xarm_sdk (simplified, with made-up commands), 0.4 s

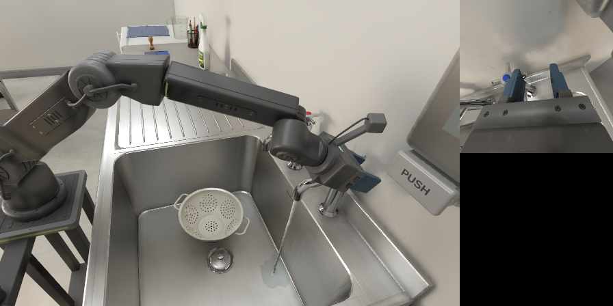R 677 -267 469, 87 -16 -47, -18 -98 -1, 46. Camera 318 -528 803, 25 73 -64, 96 -29 4
arm.set_servo_cartesian([676.9, -267.3, 469.3, -178.5, -62.1, -11.9])
arm.set_gripper_position(418)

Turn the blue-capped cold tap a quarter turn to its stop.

arm.set_servo_cartesian([670.8, -269.9, 474.8, -179.7, -61.9, -12.2])
arm.set_gripper_position(780)
